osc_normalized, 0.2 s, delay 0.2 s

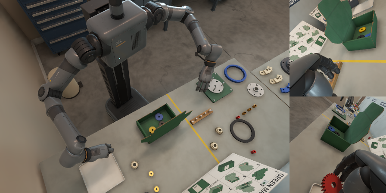R 420 -446 973, 0 0 -100, 40 92 0, 43, tips 16 15 123, 26 77 125, 6 72 124, -13 42 57. L 495 262 1014, 1 0 -100, -56 83 -1, 75, tips 17 -1 124, 28 -93 125, 6 -93 124, -17 -93 121. Base. Camera 672 -392 1892, -34 33 -88, 67 74 2

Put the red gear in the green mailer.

[0.024, 0.294, 0.026, 0.004, 0.010, -0.043, 0.41, 0.000, 0.000, 0.000, 0.000, 0.000, 0.000, 0.000, 0.000, 0.000, 0.000, 0.000, 0.000, 0.000, 0.000, 0.000, 0.000, 0.000, 0.000, -0.57, 0.000, 0.000, 0.000, 0.000, 0.000, 0.000, 0.000, 0.000, 0.000, 0.000, 0.000, 0.000, 0.000, 0.000, 0.000]
